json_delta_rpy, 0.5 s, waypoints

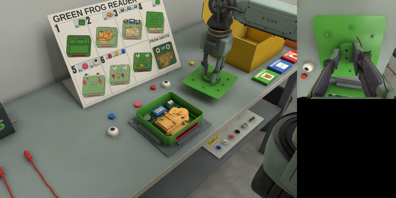R 648 -229 67, 3 -2 -100, -96 -29 -3, 27. Camera 162 342 555, 64 -42 -64, -56 -83 -1

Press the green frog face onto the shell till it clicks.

{"arm": {"position": {"x": -23.4, "y": 100.5, "z": 59.2}, "rotation": {"roll": -0.9, "pitch": -5.2, "yaw": -4.9}, "grip": 0.13}}
